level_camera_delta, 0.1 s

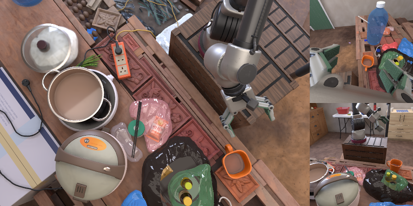R 286 885 79, 46 63 -62, -88 27 -38, 112. Camera 1308, -1 99 16, 100 1 0

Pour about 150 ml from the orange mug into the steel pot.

R501535485497498500500
